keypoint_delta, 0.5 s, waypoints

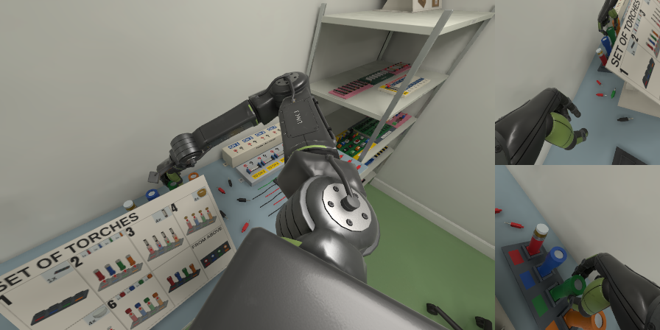R -253 492 403, 1 100 -1, -87 1 49, 29, tips 14 26 123, 24 70 125, 6 69 124, -10 40 64, -21 39 57. L -557 387 25, 0 100 0, -2 0 -100, 13, tips 15 -27 124, 15 -66 125, 7 -44 74, -10 -40 66, -21 -39 60. Base. Head -59 44. Camera 618, 0 70 72, 100 0 0

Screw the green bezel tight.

R500500498466500493533499512t503513497i499492499m500495499r500500495l500501496 L500500500499500504499500495t500500500i499500500m500500500r500500500l500500500 B500500500 E501500
